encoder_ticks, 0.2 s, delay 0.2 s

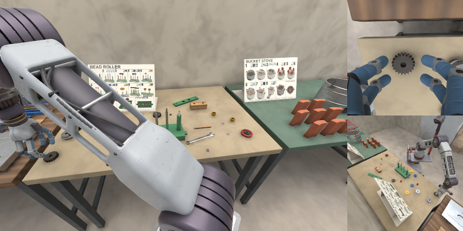R joints -10 47 76 0 57 58, 967 120 61, -1 -1 -100, 68 -73 0, 53, tips 18 -35 147, 18 34 147, -18 35 147, -18 -34 147. Torso joints 344. Head -55 37. Camera 283 118 530, 45 -66 -60, -82 -57 0
1931,2585,2909,2045,2701,2704,53,18,-35,147,18,34,147,-18,35,147,-18,-34,147,344,1417,2469

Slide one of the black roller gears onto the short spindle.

1932,2579,2931,2047,2683,2706,53,18,-35,147,18,35,147,-18,34,147,-18,-34,147,344,1418,2469
